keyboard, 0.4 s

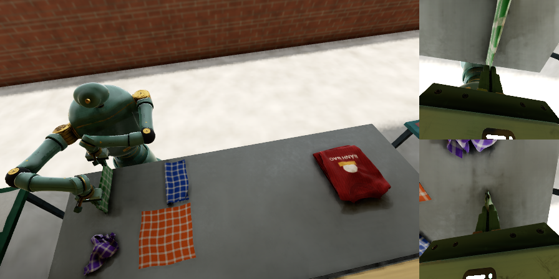R -633 1025 404, -8 100 -2, -99 -8 -14, 2. L -673 1022 643, -6 100 -2, -99 -7 -14, 2. Base. Camera 1955, -3 78 62, 100 4 0

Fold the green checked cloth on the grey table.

R> d28 f14 w5 k1 j5 x2 L> d30 f16 w4 k1 j6 x2
